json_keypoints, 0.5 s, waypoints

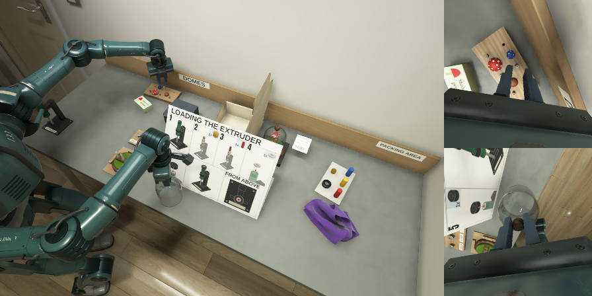R 543 -41 156, -2 1 -100, 0 -100 -1, 20. L 524 566 81, -6 25 -97, 97 23 0, 20. Base. Camera 658 -515 939, 9 59 -80, 99 -14 0
{"right": {"points": [545.2, -43.0, 276.3, 543.0, -21.5, 156.6, 542.9, -61.5, 156.1]}, "left": {"points": [530.7, 536.4, 197.5, 543.7, 570.7, 81.5, 504.4, 561.4, 81.3]}, "base": [0.0, 0.0, 0.000]}

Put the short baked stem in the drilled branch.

{"right": {"points": [545.1, -43.0, 276.9, 542.9, -31.5, 157.1, 542.9, -51.5, 156.8]}, "left": {"points": [530.8, 535.8, 149.0, 543.8, 570.1, 33.0, 504.5, 560.7, 32.8]}, "base": [0.0, 0.2, 0.000]}
